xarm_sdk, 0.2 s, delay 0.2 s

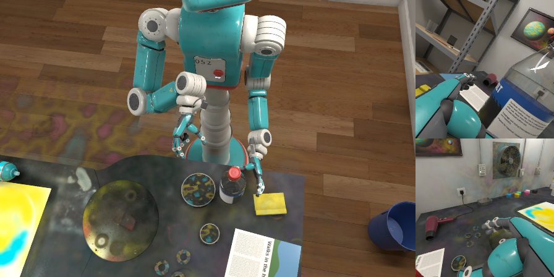R 343 -2 294, 60 56 -57, 69 -73 1, 55, tips 9 -2 82, 16 63 83, 4 63 82, -6 26 44, -14 26 39. L 353 140 102, 74 -68 0, -68 -73 -5, 63, tips 10 25 70, 14 -88 70, 2 -88 71, -9 -88 68, -20 -83 55. Camera 623 103 1022, -39 -9 -91, -16 99 -3
right.set_servo_cartesian([343.0, -2.2, 293.8, 179.2, -55.5, 44.1])
right.set_gripper_position(738)
right.move_thumb(9.4, -1.9, 81.6)
right.move_index(15.7, 62.9, 82.7)
right.move_middle(3.9, 63.2, 82.5)
right.move_ring(-6.1, 26.4, 43.8)
right.move_little(-14.0, 26.0, 39.0)
left.set_servo_cartesian([353.4, 140.4, 101.5, -90.9, -86.9, -131.7])
left.set_gripper_position(850)
left.move_thumb(9.8, 24.9, 70.0)
left.move_index(14.2, -87.5, 69.9)
left.move_middle(2.4, -88.0, 71.0)
left.move_ring(-8.6, -87.9, 68.0)
left.move_little(-20.3, -82.8, 54.7)

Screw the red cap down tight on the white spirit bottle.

right.set_servo_cartesian([342.5, -1.5, 294.1, 179.3, -55.6, 44.1])
right.move_middle(3.9, 63.6, 82.6)
right.move_ring(-6.1, 26.3, 43.7)
right.move_little(-13.5, 25.8, 38.4)
left.set_servo_cartesian([311.9, 178.2, 122.1, -90.1, -86.9, -132.5])
left.move_thumb(10.0, 25.9, 68.6)
left.move_index(14.3, -86.9, 70.2)
left.move_middle(2.4, -88.0, 70.9)
left.move_ring(-8.5, -87.6, 68.6)
left.move_little(-20.2, -83.2, 53.4)
